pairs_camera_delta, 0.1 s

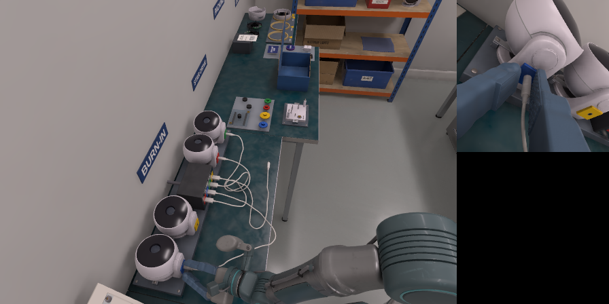R -113 328 784, -86 -5 51, 23 -93 29, 16. Base. Camera 866, -6 -66 -75

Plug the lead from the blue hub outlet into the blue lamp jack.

position x=+5 y=-6 z=-13 rotation rx=+0.0 ry=-0.7 rz=+0.6 | base forward=+0 left=+0 turn_left=+0.0
